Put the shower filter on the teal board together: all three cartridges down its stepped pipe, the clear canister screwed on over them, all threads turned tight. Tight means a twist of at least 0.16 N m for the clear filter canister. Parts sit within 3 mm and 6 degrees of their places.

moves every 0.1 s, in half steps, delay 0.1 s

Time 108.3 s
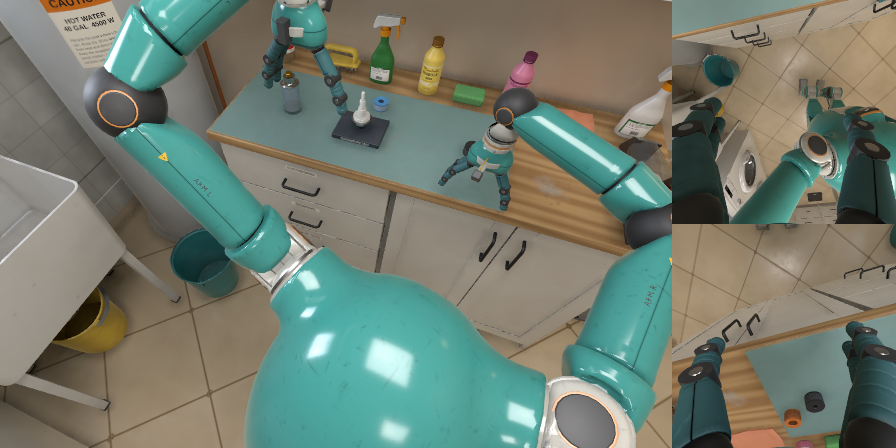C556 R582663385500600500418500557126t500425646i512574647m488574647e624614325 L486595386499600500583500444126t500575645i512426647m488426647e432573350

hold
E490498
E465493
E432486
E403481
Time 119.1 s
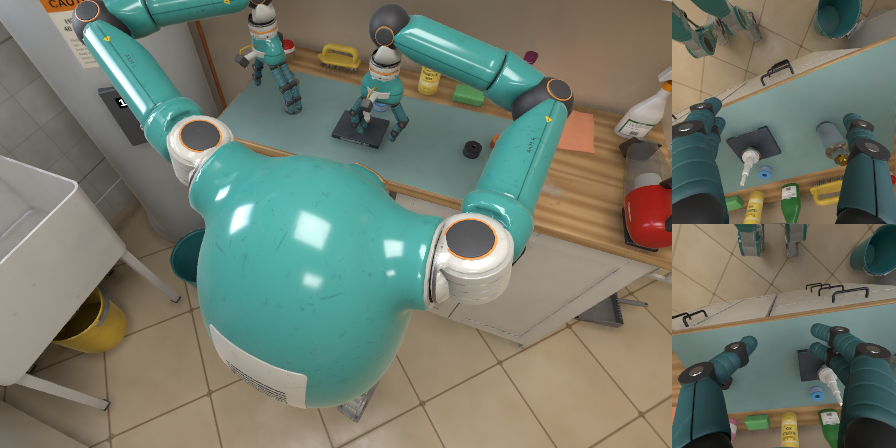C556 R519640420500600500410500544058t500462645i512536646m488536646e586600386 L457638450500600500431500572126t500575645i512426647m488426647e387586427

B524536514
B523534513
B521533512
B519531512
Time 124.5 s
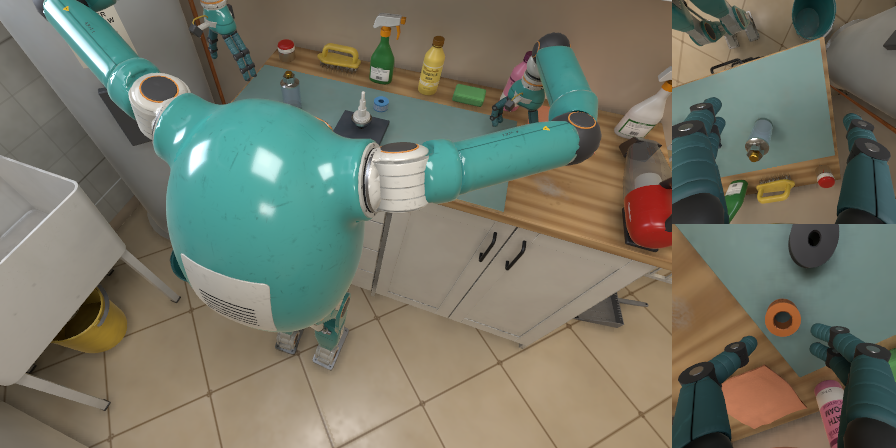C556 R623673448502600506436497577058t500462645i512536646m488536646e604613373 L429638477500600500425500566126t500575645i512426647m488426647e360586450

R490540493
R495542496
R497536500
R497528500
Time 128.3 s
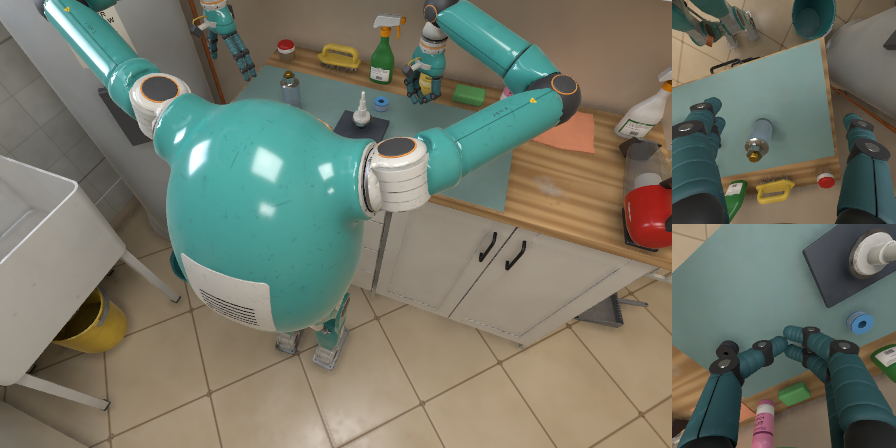C556 R557649453503600506436497577003t500490644i512510646m488510646e598604390 L429638477500600500425500566126t500575645i512426647m488426647e360587450

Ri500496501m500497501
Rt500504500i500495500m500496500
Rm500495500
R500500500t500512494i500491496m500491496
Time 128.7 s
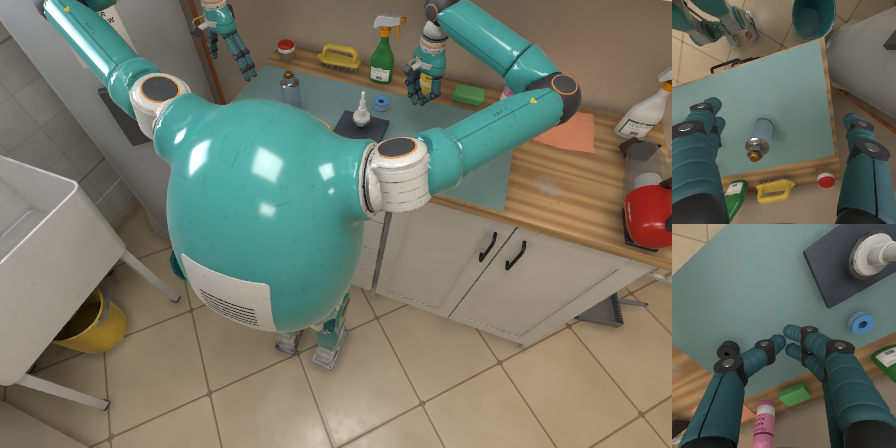C556 R557649452502600505436497577000t500494645i512506647m488506647e598604390 L429638477500600500425500566126t500575645i512426647m488426647e360587450

Rt500523486i500482490m500482491
Rt500530479i500476486m500477486 B497499500
Rt500522485i500481490m500482490 B490496500
Rt500514491i500488494m500489494 B480493500
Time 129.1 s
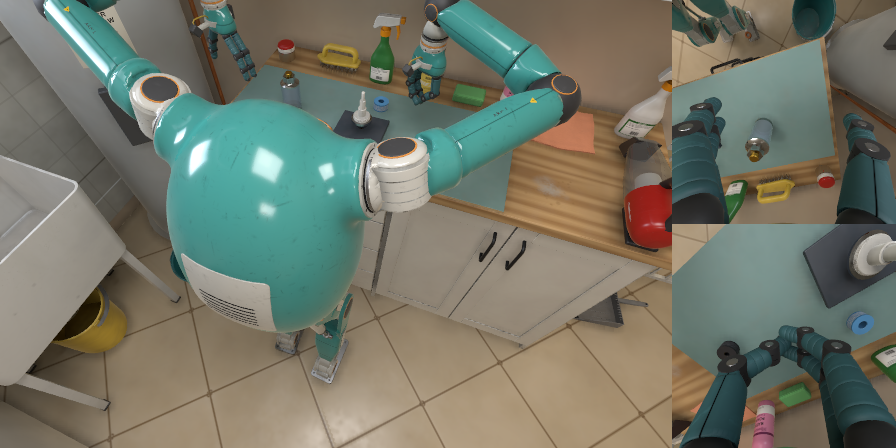C556 R557649451502600505436497577000t500502642i512501644m488501644e598604388 L429638476500600499425500566126t500575645i512426647m488426647e360587448

Rt500505497i500495498m500496498 B471490500
Rt500500499i500499500m500499500 B462488500
Rt500495501i500503501m500504501 B454485500
Ri500503501m500503501 B448483500
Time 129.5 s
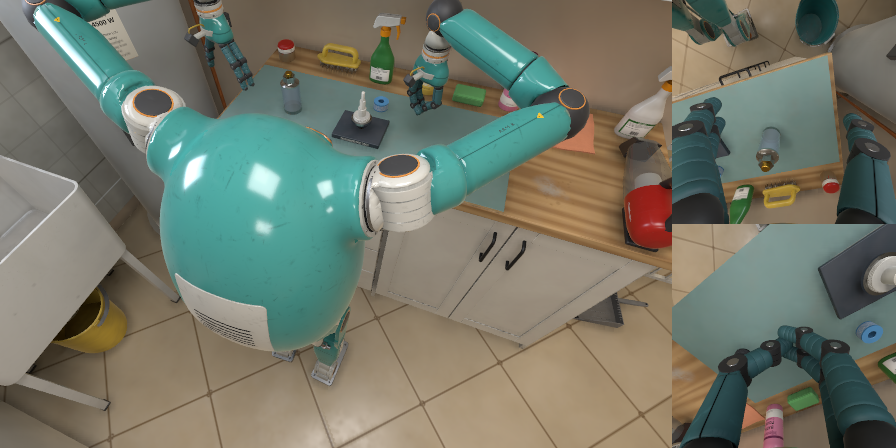C556 R556649437502600505436497577000t500500642i512502645m488503645e597604372 L429638462500600500425500566126t500575645i512426647m488426647e359587432

Rm500503501 B443480500
Rt500497501 B440479500
Ri500503501m500503501 B437478500
Rt500497501 B436478500
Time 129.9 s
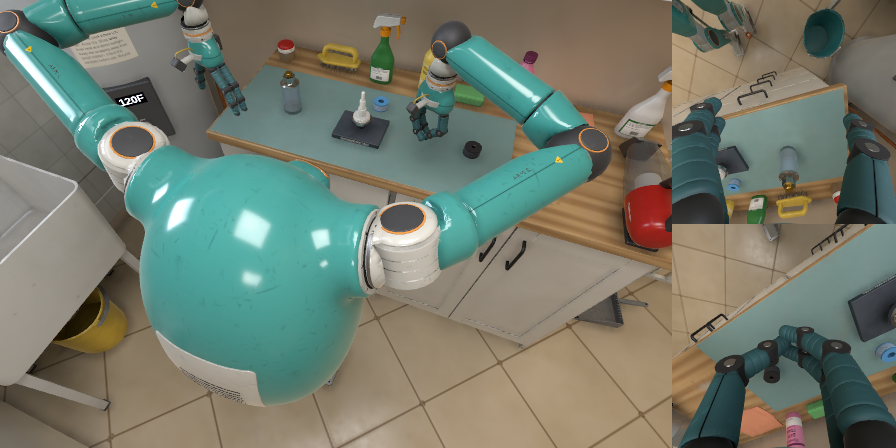C556 R555649407502600505436497577000t500498642i512503646m488504645e596604345 L428638431500600500425500566126t500575645i512426647m488426647e358587404

B435478500
Rt500496501i500503501 B436479499
B439480499
Rm500503501 B444481500
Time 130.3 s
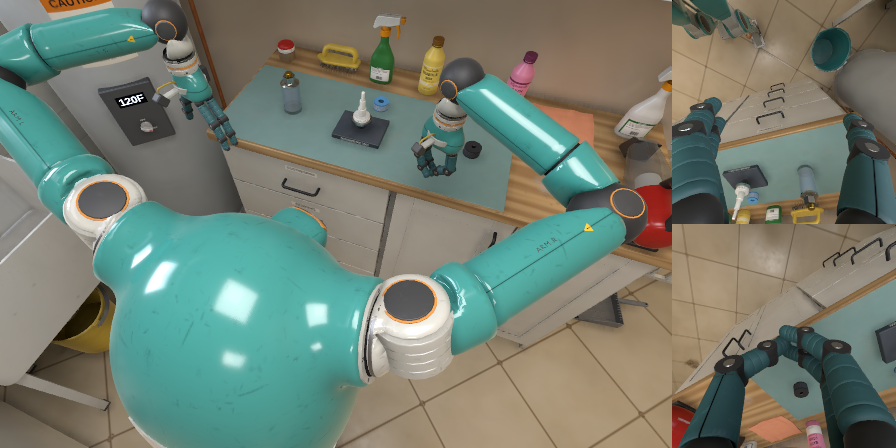C556 R554649381502600506437497577000t500498642i512503645m488505645e594604315 L426638405500600500425500566126t500575645i512426647m488426647e356587376

Ri500504501 B449483500
B456485500
Rt500499500i500501500m500499500 B463487500
Rt500513493i500489495m500488495 B472490500
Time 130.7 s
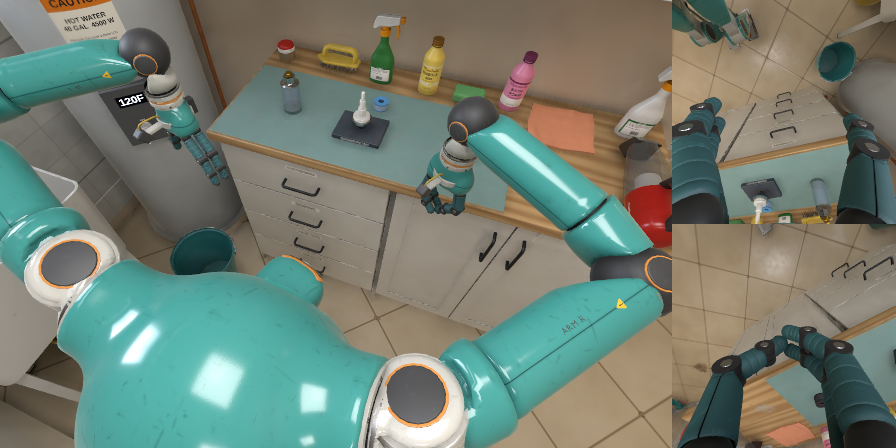C556 R553649358502600506437497577000t500495643i512506646m488507646e593604295 L425637383500600500425500566126t500575645i512426647m488426647e355587355

Rt500524485i500479489m500479489 B481494500
Rt500526482i500478487m500478487 B491497500
Rt500517488i500485491m500485491
Rt500510494i500491495m500491495
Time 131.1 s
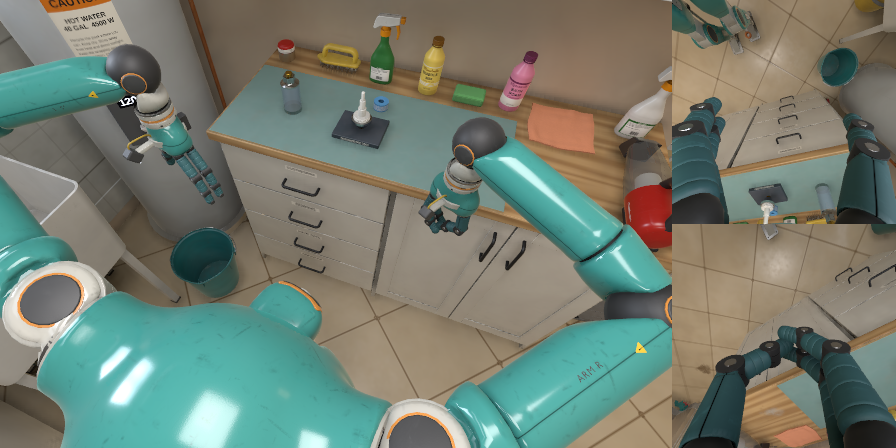C556 R552649351502600506437497577000t500502639i512501644m488501644e593604289 L425638376500600500425500566126t500575645i512426647m488426647e355587349

Rt500503498i500496499m500496499
Rt500498501i500501501m500501501
Rt500493503i500505502m500505502
Rt500493503i500504502
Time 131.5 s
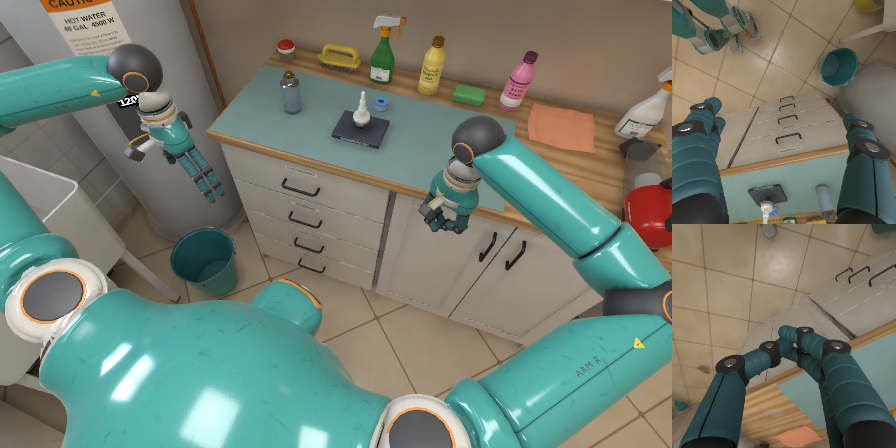C556 R552649352502600505437497577000t500500640i512503645m488503645e593604289 L425638376500600500425500566126t500575645i512426647m488426647e355587350

hold
Ri500503501m500503501
Rt500497501
Rt500506497i500495497m500495498
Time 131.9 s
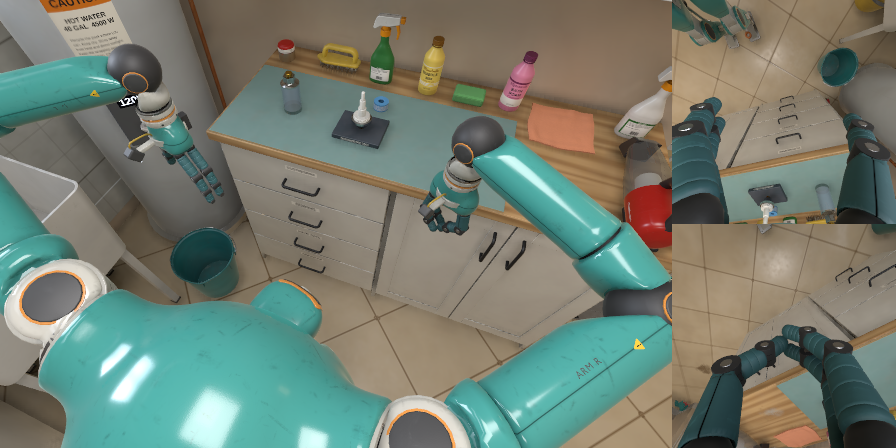C556 R552649352502600505437497577000t500494643i512507647m488507646e593604289 L425638376500600500425500566126t500575645i512426647m488426647e355587350

R500504500t500519490i500484492m500485493 L500504500
R501512502498500501500t500528481i500476486m500477486e504514505 L501510502498500501500e500512507
R501520502t500522485i500480489m500481489e508528511 L501518502e501524512
R500528500t500513491i500487493m500488493e511540514 L501526502498500501500e499534516
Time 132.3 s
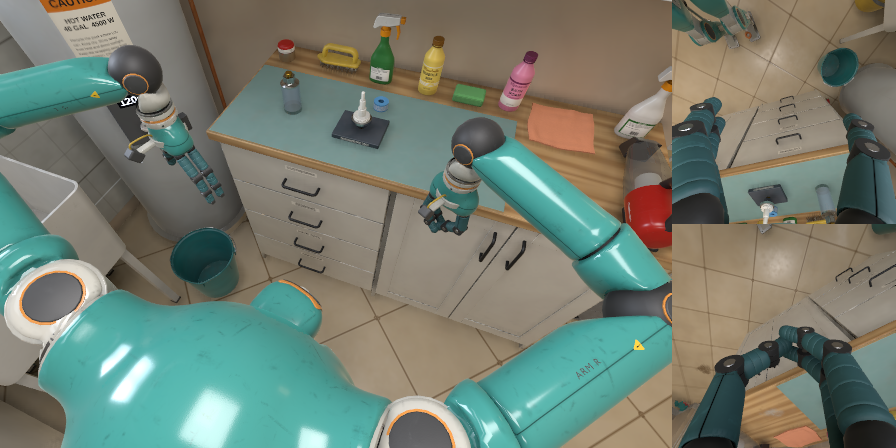C556 R552651352502600505437497577000t500503639i512501644m488502644e594607290 L425639376500600499425500566126t500575645i512426647m488426647e355589351

R500528500500500500500t500507496i500493497m500493497e514544515 L501528502e497538512
R500532500498500501500t500501499i500498499m500498499e513548518 L500532500500500500500e497542512
R500542500t500495502i500502502m500503502e514558519 L500540500e498552514
R500542500t500493503i500504502m500505502e515558516 L500544500e496554511
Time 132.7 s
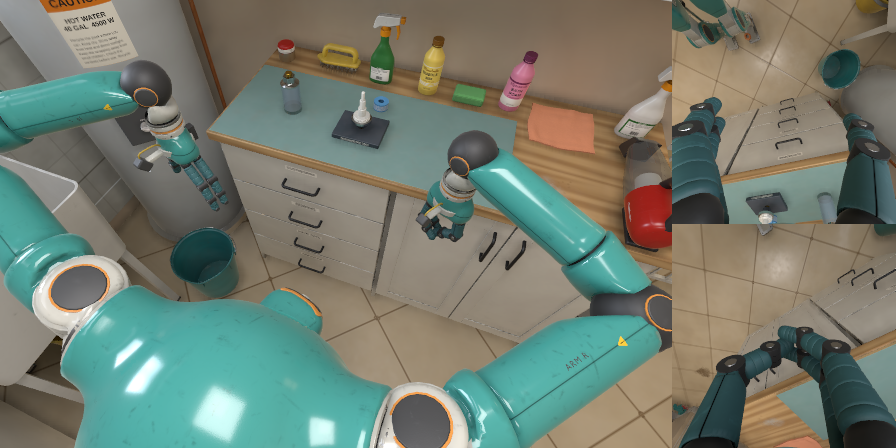C556 R552659352501600503437498577000t500501640i512503645m488503645e597619294 L425647376499600498425501566126t500575645i512426647m488426647e355599354

R500548500i500504502m500504502e514562515 L500548500e497556510
R500550500e511566514 L499552498e498556507
R500544500t500495502e510560513 L499546498e498552507
R500540500t500497501e507554510 L499540498e499548506
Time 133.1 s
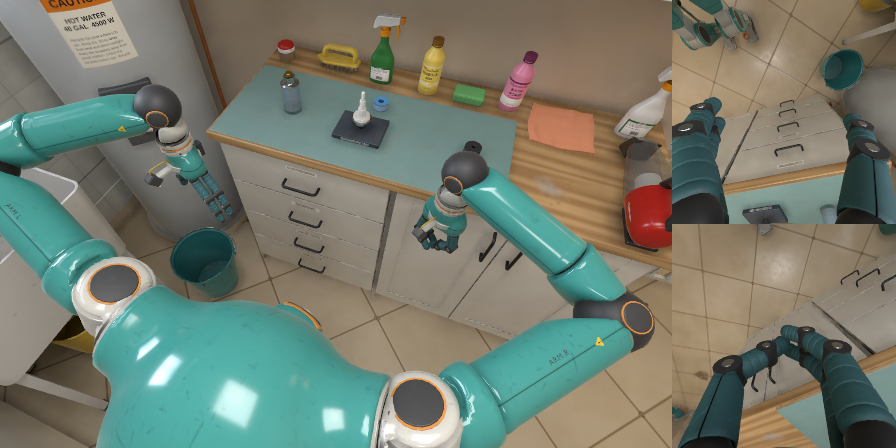C556 R552671352501600504437498577000t500495642i512506647m488507647e599632297 L425659376499600498425501566126t500575645i512426647m488426647e354611356

R500534500t500509495i500492496m500492496e506546508 L500534500e501542504
R500536500t500522487i500482490m500482490e506546508 L500536500e500540503
R500540500t500527481i500477485m500477486e506548508 L500540500e500544503
R500540500502500499500t500520486i500482489m500482490e504550509 L500542500e500546503
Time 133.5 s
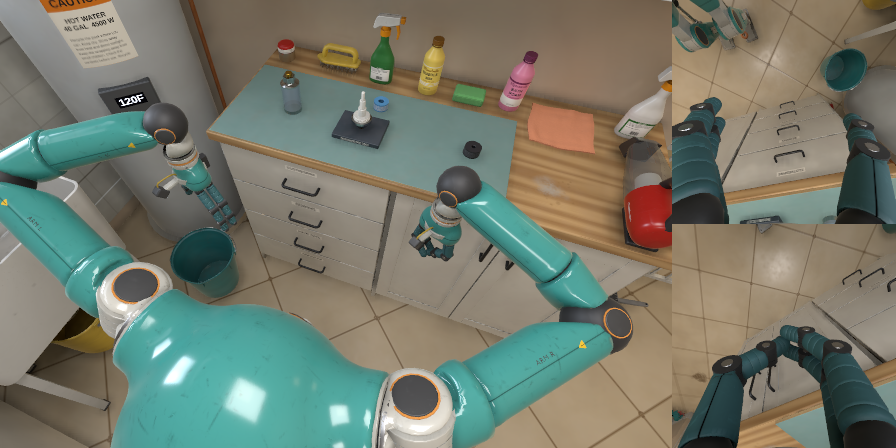C556 R552679352501600504437498577000t500502639i512502644m488502644e601643299 L425667376499600498425501566126t500575645i512426647m488426647e354620356

R500540500t500512492i500488494m500488494e503552508 L500540500e500546503
R499540498t500506496i500493497m500494497e503550508 L500540500e498542501
R500538500t500500499i500498500m500498500e502546506 L500540500e498542501
R500542500t500495502i500503502m500503502e504546505 L500542500e498542501
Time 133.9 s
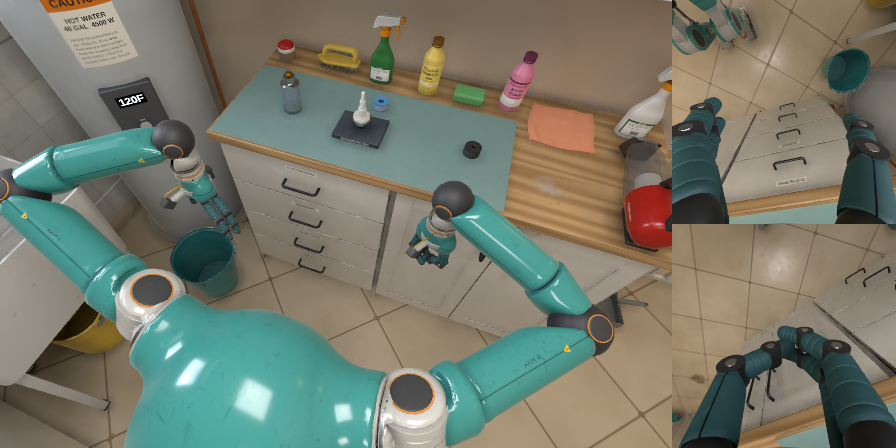C556 R552687352502600504437498577000t500502639i512502644m488502644e601653300 L425675376500600498425501566126t500575645i512426647m488426647e354629357

R500540500t500493504i500505503m500505503e504546505 L499542498500500500500e499540498
R500542500t500493503m500505502e504548505 L500542500e499540498
R500544500e504550505 L500544500e500542500
R500546500e504550505 L501546502e500540500
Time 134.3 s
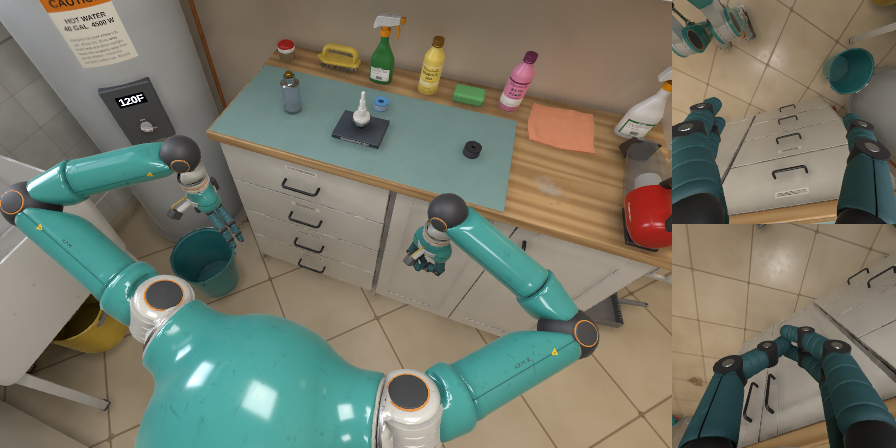C556 R552697352502600504437498577000t500495642i512506647m488507647e602664301 L425685376500600499425501566126t500575645i512426647m488426647e354638357

R500544500t500508497i500493497m500493497e504548505 L500544500e499538498
R500542500t500521489i500483491m500483491e504546505 L500540500e499536498
R500540500t500527481i500477485m500476486e504544505 L500540500e499536498
R501538502t500520487i500482489m500482490e504542505 L501540502e499534498
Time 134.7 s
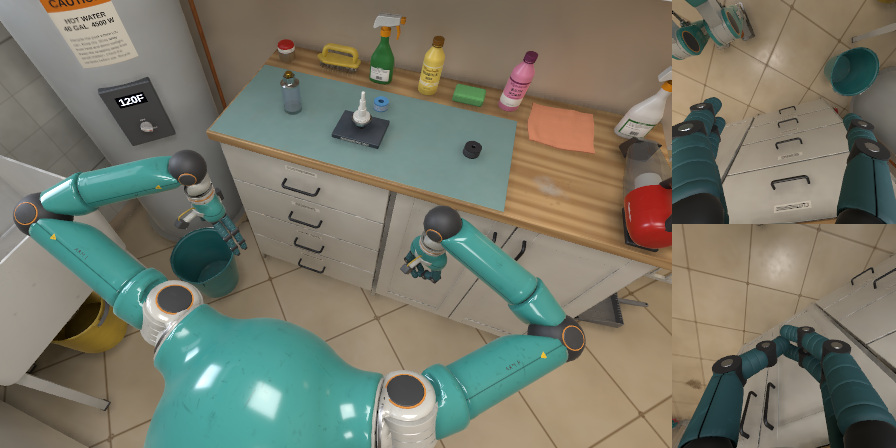C556 R552705352502600504437498577000t500501640i512502645m488503645e603674302 L425693376500600499425501566126t500575645i512426647m488426647e354646357

R501540502t500511492i500489494m500489494e504542505 L500540500e500532497
R500540500t500505497i500494498m500495498e505544506 L500540500e500534497
R500542500t500499500i500499500m500499500e505548506 L500542500e500536497
R500544500t500494502i500504502m500504502e505550506 L501544502e500536497
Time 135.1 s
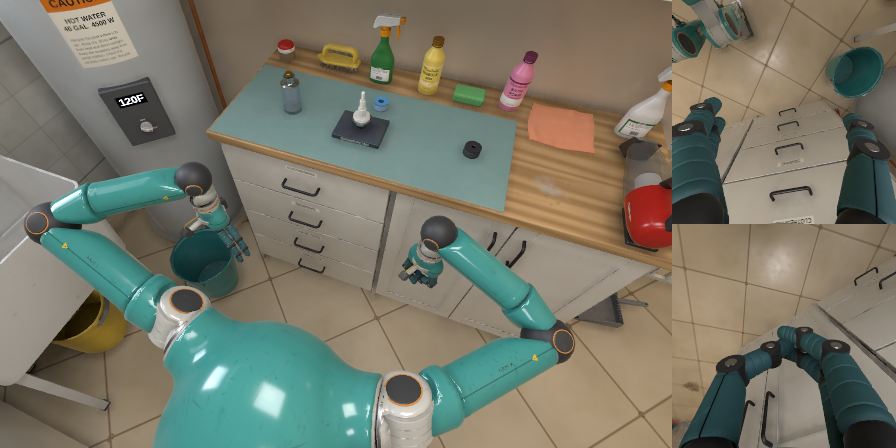C556 R552714352502600504437498577000t500502639i512502645m488502645e603683304 L425702376500600498425501566126t500575645i512426647m488426647e354654356

R500546500t500493503i500505502m500505502e503550508 L501546502e499536496
R500544500e504550509 L500544500e501534494
R500546503e504550509 L500544500e500532493
R501546502e506550508 L500546500e501530492
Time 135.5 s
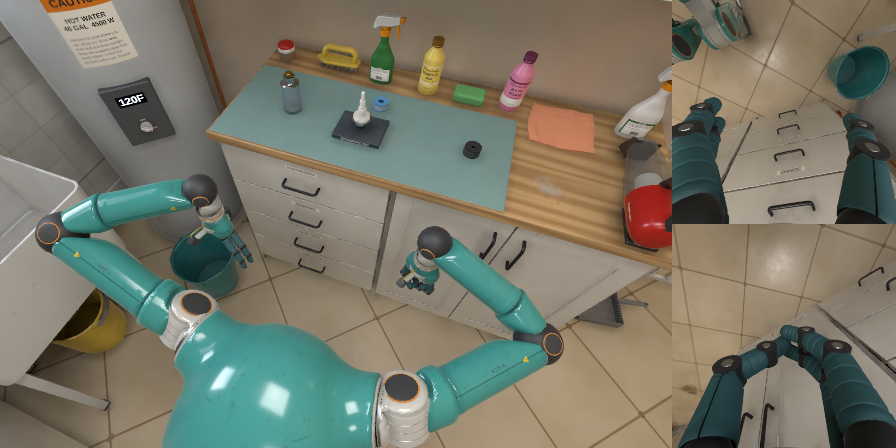C556 R552725352502600504437498577000t500496642i512506647m488507647e604694306 L425713376500600498425501566126t500575645i512426647m488426647e354661355

R500542500t500504498i500496498m500496498e506548508 L501542502e501530492
R500542500t500517491i500485493m500486493e506548511 L500542500e503530490
R500544500t500527483i500477487m500477487e506550511 L500544500502500499500e502528486
R500538500t500522485i500480488m500481489e506546511 L500540500e502526486
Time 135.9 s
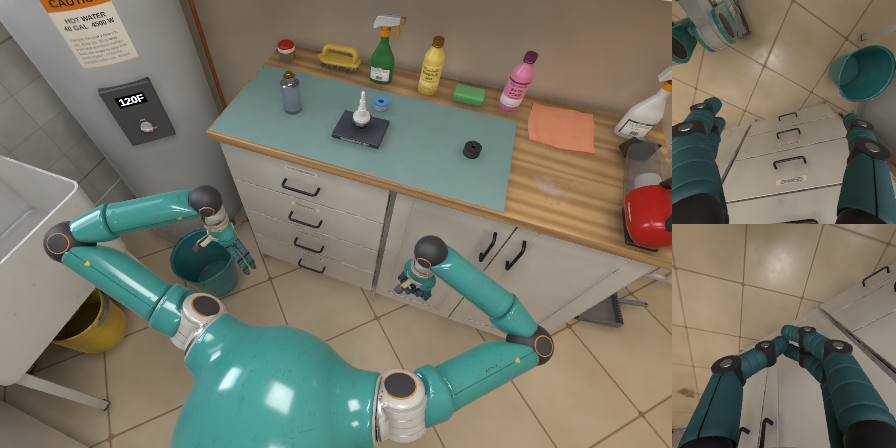C556 R552733352502600504437498577000t500500640i512503645m488503645e606705308 L425721376500600499425501566126t500575645i512426647m488426647e354667353

R500536500t500513492i500487493m500487494e506542511 L500536500e505524486
R500538500t500507496i500492497m500493497e506544511 L500538500500500500500e506522485
R500538500500500500500t500501499i500497499m500498499e506546511 L500538500e507522482
R500534500t500496501i500502501m500502501e506544511 L500536500e506522481
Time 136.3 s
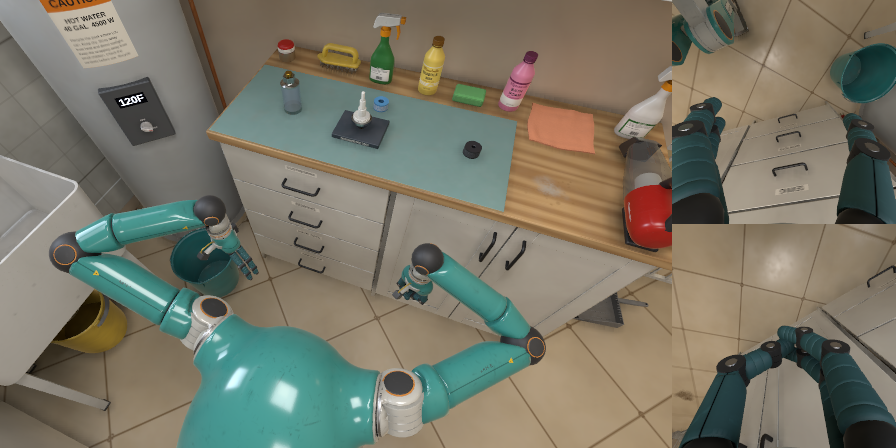C556 R553741352502600504437498577000t500502640i512502645m488503645e607714310 L425730376500600499425500566126t500575645i512426647m488426647e355672350

R500532500t500493503i500504502m500504502e505540514 L500532500e507522480
R500502503m500504502 L500502503
Rt500495502i500503501
hold
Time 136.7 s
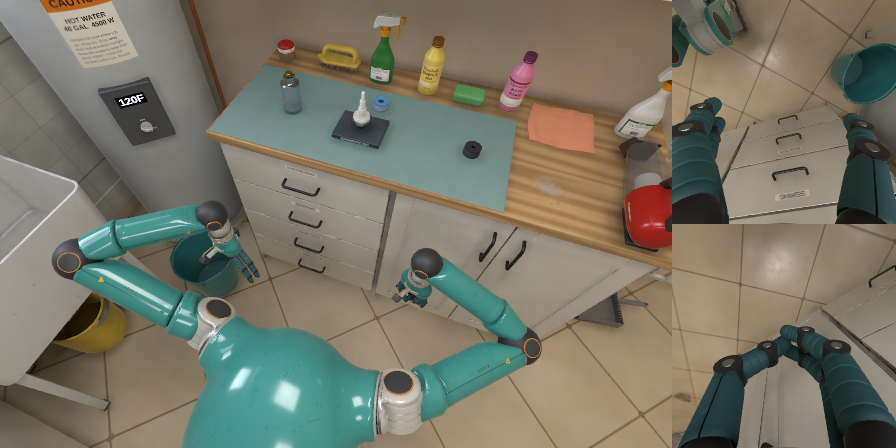C556 R552743351502600505436497577000t500497642i512505647m488507647e607716311 L425732376500600499425500566126t500575645i512426647m488426647e355673349

R500506503 L500508503
Rt500500501i500499500m500499500
R500508503t500501501 L500508503 E500594
Ri500498499m500498499
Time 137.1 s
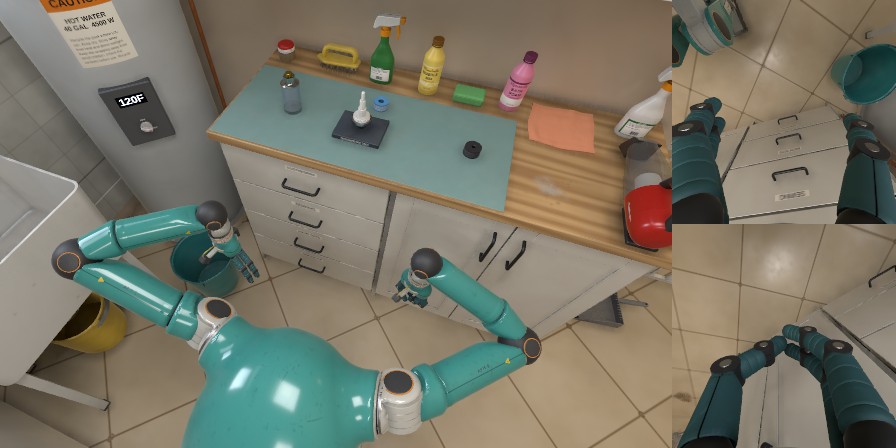C556 R552743351502600505436497577000t500495643i512506647m488507647e607716311 L425732376500600499425500566126t500575645i512426647m488426647e355673349

R500508503t500502500 L501508504
Rt500502500i500498499
R500508503 L501508504
hold
